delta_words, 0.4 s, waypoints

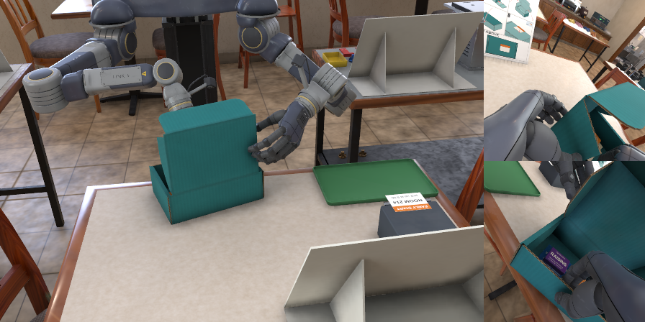R -124 620 1079, 0 100 0, 55 0 -84, 0, tips 16 40 124, 20 53 125, 5 51 125, -12 48 122, -27 49 109. L 8 526 1008, -89 46 1, -5 -12 99, 61, tips 15 -7 125, 21 -83 126, 4 -83 125, -12 -84 122, -27 -86 109. Base. Camera 1428, -2 50 87, 100 4 0

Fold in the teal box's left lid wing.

R down 1 tipaway 0t503534481i499480490m500490494r500494497l500500500 L left 9 up 3 near 6 tipaway 3 cw 7 tipleft 1 close 7t501492500i499503500m500502500r500506500l500506500 B500500500
